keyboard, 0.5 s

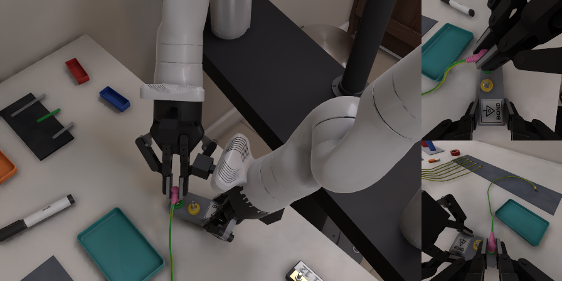R -70 641 379, -6 73 -68, -100 0 9, 13. L -3 688 351, -46 87 18, 37 0 93, 39. Camera 720, -2 81 58, 100 2 0

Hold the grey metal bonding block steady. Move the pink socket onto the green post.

R> f11 x13 L> x38
